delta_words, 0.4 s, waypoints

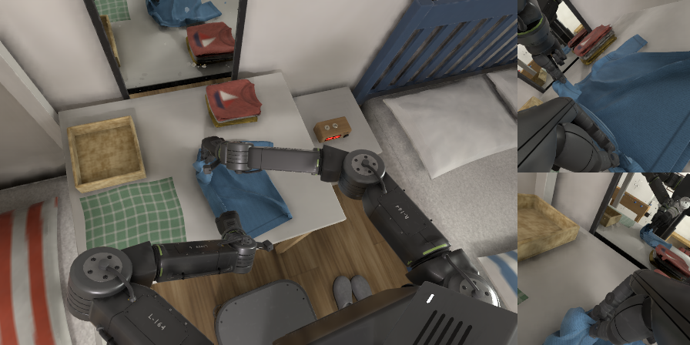R -32 866 411, -21 97 -9, -44 -1 90, 0, tips 12 31 106, 22 39 105, 7 42 106, -8 36 47, -18 35 42. L 57 900 212, 2 100 3, 25 2 -97, 0, tips 12 -29 105, 14 -41 105, 5 -38 53, -8 -36 47, -18 -35 43. Base. Camera 1748, 14 91 39, 99 -15 0

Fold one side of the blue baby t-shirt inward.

R right 14 up 1 away 3 cw 5 tipright 1t503528487i494489495m497487492r500500500l500500500 L right 3 down 1 away 2 tipnear 1 tipleft 2t503477491i504520490m500500500r500500500l500501500 B500500500
